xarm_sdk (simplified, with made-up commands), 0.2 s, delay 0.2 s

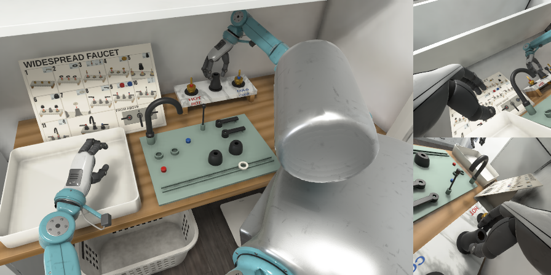R 598 -456 123, 0 0 -100, 48 88 0, 38, tips 15 20 124, 21 73 126, 4 74 126. L 588 109 148, 35 -78 -52, -37 39 -84, 40, tips 15 -19 124, 21 -75 125, 4 -74 125. Base. Camera 81 375 709, 40 -60 -69, -82 -57 2
right.set_servo_cartesian([598.1, -456.0, 123.5, 180.0, 0.0, 151.2])
right.set_gripper_position(339)
right.move_thumb(15.1, 20.1, 124.2)
right.move_index(20.8, 73.2, 125.7)
right.move_middle(4.1, 73.5, 125.7)
left.set_servo_cartesian([588.1, 108.9, 148.2, -121.4, -8.7, -150.3])
left.set_gripper_position(356)
left.move_thumb(15.0, -19.2, 124.5)
left.move_index(21.1, -74.6, 125.2)
left.move_middle(4.3, -74.3, 125.1)
base.move(0.0, 0.0, 0.0)

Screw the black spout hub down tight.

right.set_servo_cartesian([598.1, -456.4, 123.3, 180.1, 0.0, 151.0])
right.set_gripper_position(111)
right.move_thumb(15.2, 29.7, 124.4)
right.move_index(20.8, 65.2, 125.7)
right.move_middle(4.2, 65.5, 125.7)
left.set_servo_cartesian([587.9, 108.8, 148.0, -121.4, -8.7, -150.3])
left.set_gripper_position(358)
left.move_thumb(14.5, -18.7, 124.2)
left.move_index(21.1, -74.7, 125.2)
left.move_middle(4.3, -74.7, 125.1)
